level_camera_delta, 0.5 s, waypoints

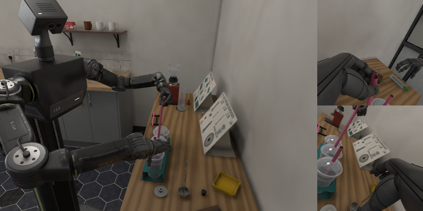R 8 543 649, 11 96 26, 65 -27 71, 81, tips 13 -12 103, 18 87 105, 3 91 105, -11 91 102, -23 88 86. L 32 451 957, -37 49 -79, -90 2 44, 8, tips 12 -29 105, 20 -49 105, 5 -50 105, -8 -34 52, -17 -33 48. Base. Camera 808, 1 43 90, 100 -2 0

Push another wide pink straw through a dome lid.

R500500500t500500499i500503499m500499500r500500500l500501499 L484530464521500491492t500497499i499502500m500502499r500500500l500500501
